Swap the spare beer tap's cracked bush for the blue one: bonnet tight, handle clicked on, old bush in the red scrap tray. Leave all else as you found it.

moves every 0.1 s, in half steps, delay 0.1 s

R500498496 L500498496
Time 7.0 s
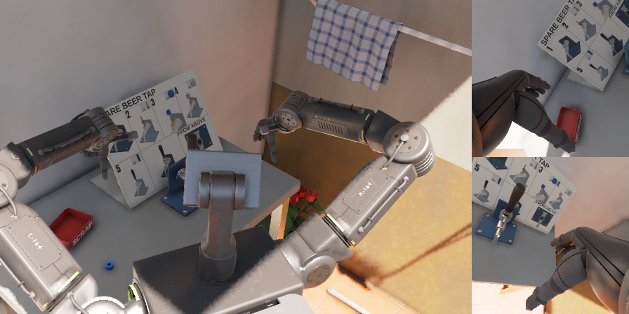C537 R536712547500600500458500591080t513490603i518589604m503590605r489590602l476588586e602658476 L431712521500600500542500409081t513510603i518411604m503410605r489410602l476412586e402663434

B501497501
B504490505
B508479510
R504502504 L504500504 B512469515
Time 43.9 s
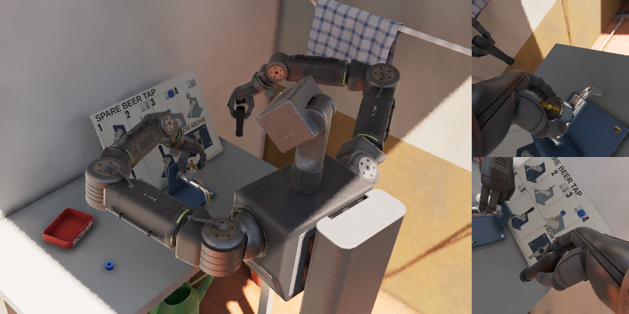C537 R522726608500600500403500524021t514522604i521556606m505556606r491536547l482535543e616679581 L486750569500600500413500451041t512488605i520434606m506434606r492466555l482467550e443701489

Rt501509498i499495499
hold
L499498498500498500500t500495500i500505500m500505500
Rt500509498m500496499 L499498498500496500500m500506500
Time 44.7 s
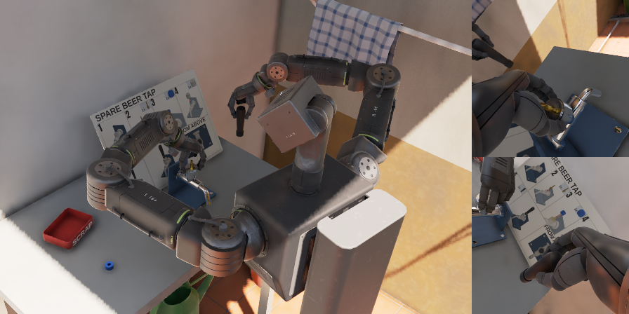C537 R522725608500600500403500524021t514522604i521556606m505555606r491536547l482535543e616679581 L487749569500600500414500450035t512486605i520439606m506438606r492466555l482467550e443701488

L498500496500438500500t502479495i499510498m499510497
Ri499496499 L499498498500410500500r500500497e494430474
Rm500496499 L499498498500392500500i499510498m500510497l500500498
L498498496500382500500r500500498
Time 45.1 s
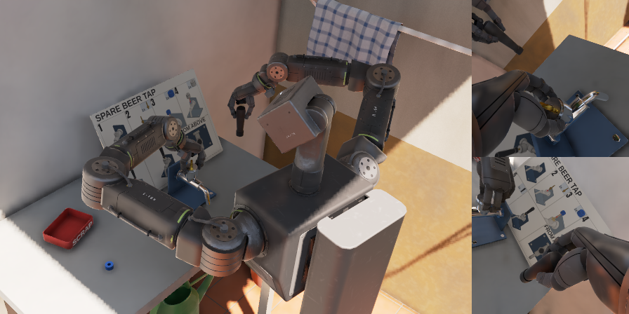C537 R522725607500600500403500524021t514522604i520556606m505555606r491535548l482535544e616679581 L486750569499600499439499421032t512484604i520439605m505439605r492466553l482466548e442691484

L500498496500378500500r500500498l500500498
L500498496502372499500
L499498498503366501500t503481495i498511497r500500498l500499498
L499498498503360501500
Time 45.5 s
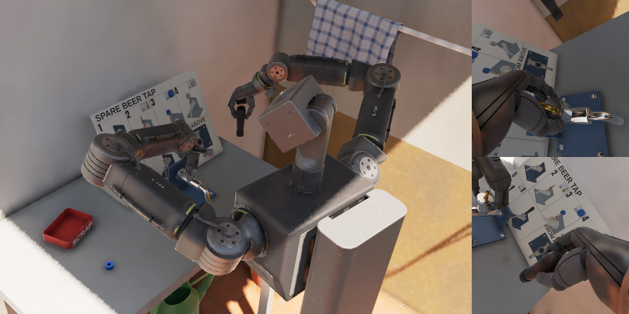C537 R522726608500600500403500524021t514522604i520556606m505555606r491535548l482535544e616679581 L486750569500600498505498400031t512483604i521439605m505439605r492466551l482466545e447680488

L499498498503358501500r500499498l500499498e573482579
L500498496501356502500e604458587
L500498496499356503500e630440585
L500498496499356503500i498510498r500499499e639450580
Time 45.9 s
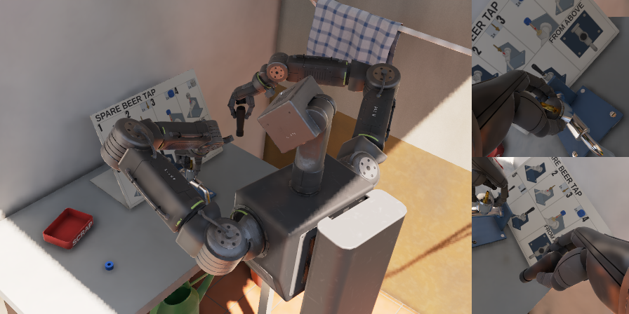C537 R522725608500600500403500524021t514522604i520556606m505555606r491535548l482535544e616679581 L486750569501600500577499436031t513484604i520440605m505440605r492466549l482465543e462674501

L499498494499358503500e648462571
L500496496499390503500e620476552
L500496496499434503500
Lm500507498r500499499
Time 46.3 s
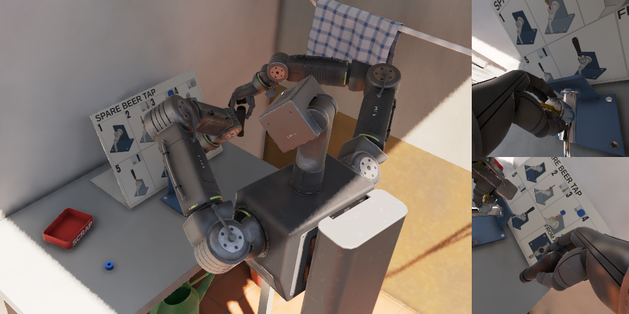C537 R522725608500600500403500524021t514522604i520556606m505555606r491535548l482535544e616679581 L486750569500600500600500504032t513484604i520440605m505440605r492465548l482465543e482668510

L500498496
hold
hold
L500498496500502500500t502486498i499506499m500505499
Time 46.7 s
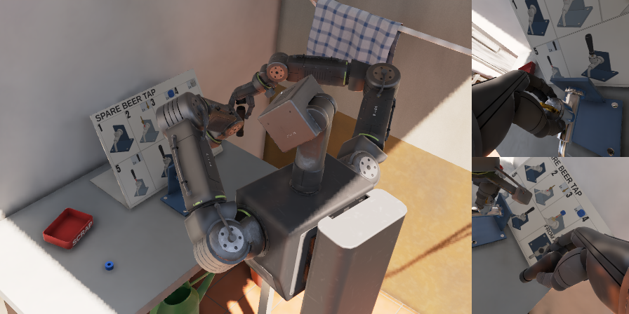C537 R522725608500600500403500524021t514522604i520556606m505555606r491535548l482535544e616679581 L486749569500600500599500511032t512484604i520440605m505440605r492464547l482465543e483668510

L500498496500508500500t500497500i500502500m500501500
L500498496499530498500t500501500i500499500m500499500e470504490
L501500497499558498500t500501500i500499500m500499500e437514478
L501500497500592500500t499502500i500498500m500498500e414512463
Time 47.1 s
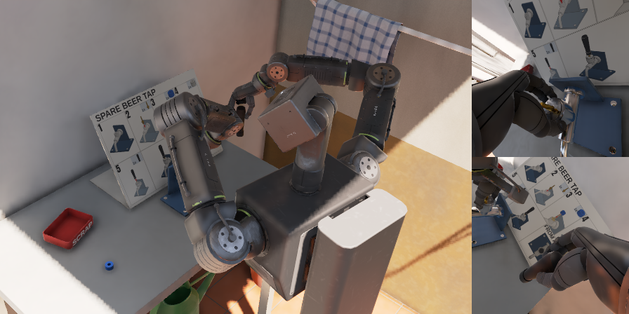C537 R522725608500600500403500524021t514522604i520556606m505555606r491535548l482535544e616679581 L486749569500600499600500496035t513486604i520438605m504439606r492464547l482465543e479668509

L499498498502618499500t499502500i500498500m500498500
L501498497502634499500t500503500i500497500m500497500e393514433
L503498496501640497500e381538423
L503498496502642499500t500500499m500498500r500500501l500500501
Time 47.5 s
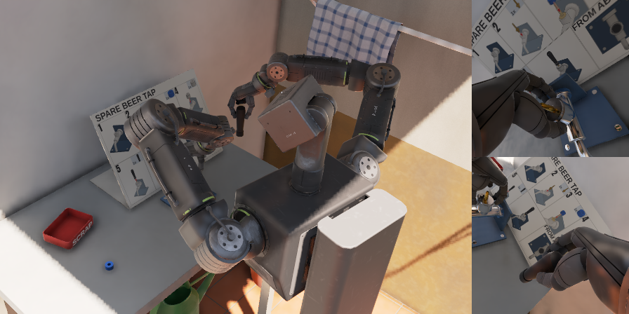C537 R522725608500600500403500524021t514522604i520556606m505555606r491535548l482535544e616679581 L486750569500600499573499431041t512489605i520435605m504436606r492464547l482465543e462670499

L501498497502642499500t500499500i500499500r500501504
L500498496502638499500t500498500m501499500r500501503l500502504
L500498496502632499500r500502505l500501503
L501498497502624499500r500500503l501502503
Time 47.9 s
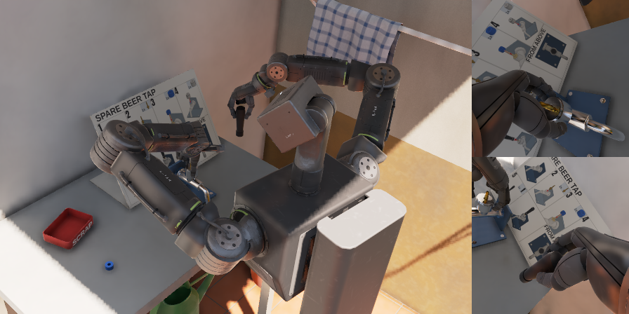C537 R522725608500600500403500524021t514522604i520556606m505555606r491535548l482535544e616679581 L486750568499600498500498400041t513488604i520435605m505434606r492465551l482467546e448677487

L501496502504618498500r500500503l501501503e456586480
L499496503503616496500r500500502
L497498499502624495500
L500498496502620495500l500500501
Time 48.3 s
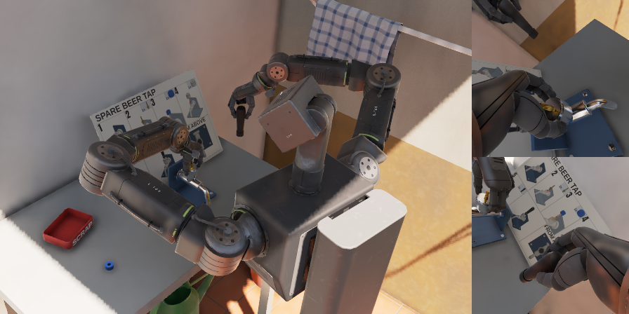C537 R522725608500600500403500524021t514522604i520556606m505555606r491535548l482535544e616679581 L486749569498600499436498423041t513488604i520435605m505434606r492466554l482468549e442692485

L502498495502586495500r500501501
hold
L503498496
L503498496499504498500
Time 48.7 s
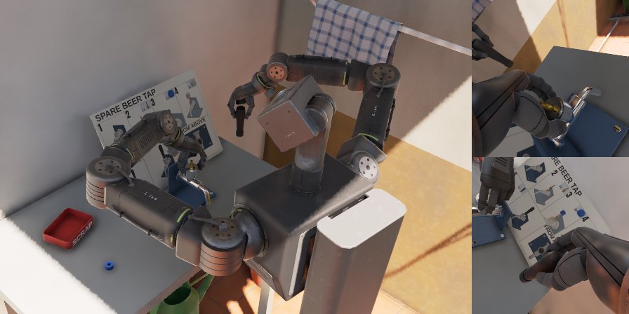C537 R522725608500600500403500524021t514522604i520556606m505555606r491535548l482535544e616679581 L486749569500600500413500452041t513488604i520435605m505434606r492467555l482468550e443700489

hold
hold
L499500498500498500500t500499500i500502500m500502500
L499500498501494502500t500495500i500506500m500506500
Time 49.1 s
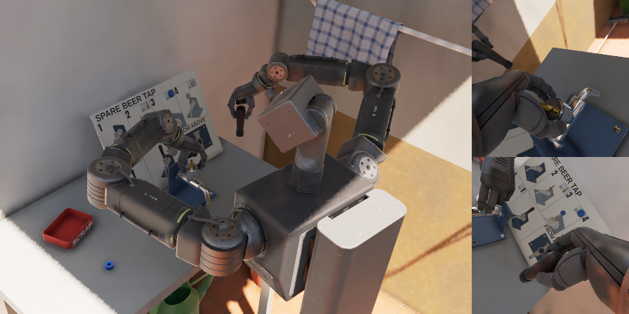C537 R522725608500600500403500524021t514522604i520556606m505555606r491535548l482535544e616679581 L487749569500600500412500452040t513487604i520435605m505435606r492467555l482468550e443700489

hold
L501498497500490500500t500495500i500506500m500506500
L501498497500470500500i499502500m500503499e495482489
L499498498500446500500t501489498i499505499m500506498r500499498l500499499
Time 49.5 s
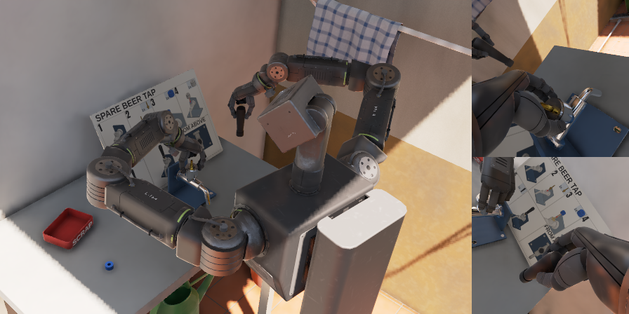C537 R522725608500600500403500524021t514522604i520556606m505555606r491535548l482535544e616679581 L487749569500600500416500446034t512486605i520440606m506439606r492467555l482468550e443699488

L498498496500418500500t502481496i499508498m499509497r500500497l501500498e493434472
L498498496502400499500t502479495i499509497m499509496l501500498e510396479
L500498496502390499500t502479495i498511497m499511496r500500498l501500498
L500498496502390499500r500500498l500500498e535404507
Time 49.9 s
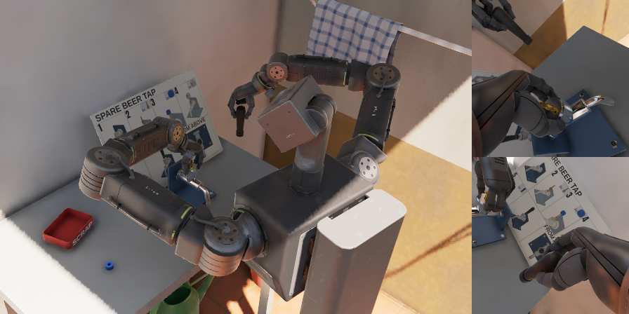C537 R522725607500600500403500524021t514522604i520556606m505555606r491535548l482535544e616679581 L486750569499600499455499411031t512484604i521440605m505440605r492466552l483467547e444684485

L500498496500388500500r500500498l500500498e529452517
L498498496502380499500t503480495r500500498l500500498
L498496496502368499500
L499496498503360501500r500500498l500499498e560486571
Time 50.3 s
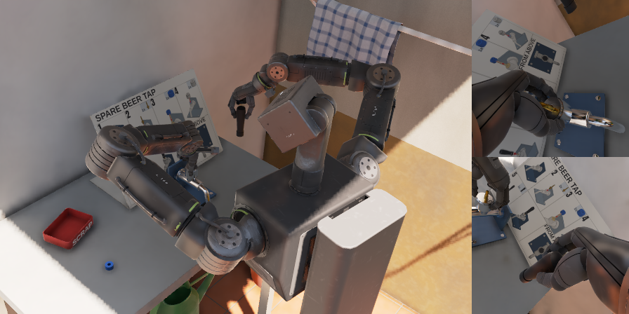C537 R522726608500600500403500524021t514522604i520556606m505555606r491535548l482535544e616679581 L486750569500600499521499402031t512483604i520439605m504439605r492466550l482467545e449677489

L499498498503358501500e582478582
L500498496501356502500e610460586
L498498496499356503500m501510497r499499499l500499499e622462582
L500498496499356503500e632470577
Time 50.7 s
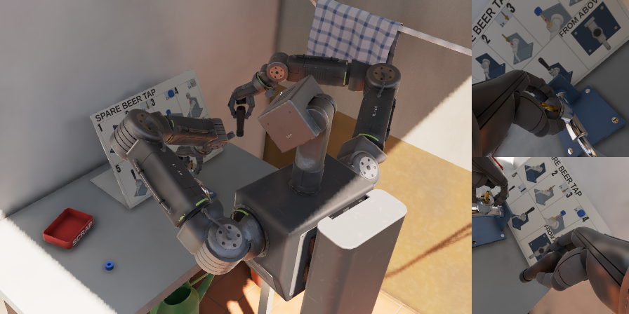C537 R522725608500600500403500524021t514522604i520556606m505555606r491535548l482535544e616679581 L486750569501600500586499449031t513484604i520440605m505440605r492466548l482466543e465672502

L500498496497364504500e639476567
L502496495499402503500e607482545
Lr500499499
hold
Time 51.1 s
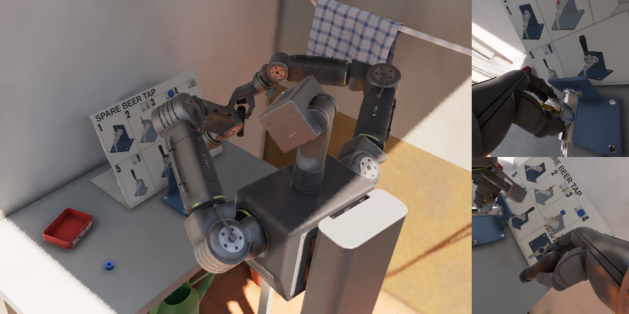C537 R522726608500600500403500524021t514522604i520556606m505555606r491535548l482535544e616679581 L486749569500600500600500509032t511485604i520441605m505440605r491465548l482465543e483668510

Lt503481496i499508498m500508498r500499499l500499500
Lt503484497i499507499m500506498r500499499
Lt503482496i498508498m500507498
Lt502491499i499504499m500504499
L500498496500502500500t499500500i500501500m500501500r500501500l500501500
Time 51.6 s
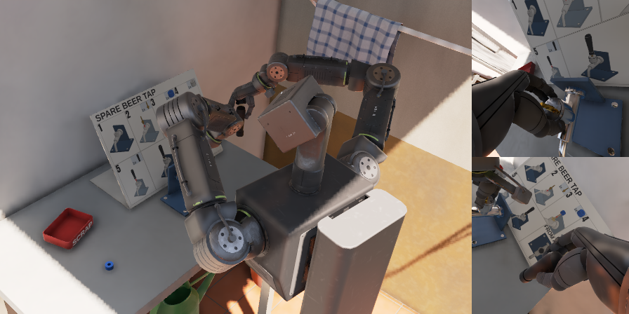C537 R522725608500600500403500524021t514522604i520556606m505555606r491535548l482535544e616679581 L486749569500600500599500510032t512484604i520440605m505440606r492464547l482465543e483668510

L500498496500518500500t500501500i500499500m500499500e482504496
L501498497500542500500t500501500i500499500m500499500e454510485
L501500497500576500500t500502500i500498500m500498500e420518471
L499500498500606500500t500503500i500498500m500498500
